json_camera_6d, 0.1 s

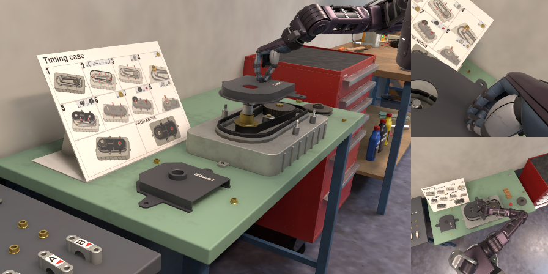R 156 -165 1259, -21 93 29, -79 -33 51, 3, tips 12 30 104, 20 45 106, 5 47 106, -8 36 47, -18 35 43. Base. Camera 455, 7 -94 -33
{"arm": {"position": [0.156, -0.165, 1.259], "rotation": [-0.572, 0.129, -0.810, -0.794, -0.334, 0.508], "gripper": 0.003, "thumb": [0.012, 0.030, 0.104], "index": [0.020, 0.045, 0.106], "middle": [0.005, 0.047, 0.106], "ring": [-0.008, 0.036, 0.047], "little": [-0.018, 0.035, 0.043]}, "base": [0.000, 0.000, 0.000]}

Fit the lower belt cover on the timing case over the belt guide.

{"arm": {"position": [0.155, -0.145, 1.266], "rotation": [-0.580, 0.125, -0.805, -0.788, -0.336, 0.516], "gripper": 0.000, "thumb": [0.021, 0.071, 0.075], "index": [0.013, 0.017, 0.088], "middle": [0.003, 0.025, 0.091], "ring": [-0.008, 0.036, 0.047], "little": [-0.018, 0.035, 0.043]}, "base": [0.000, 0.000, 0.000]}
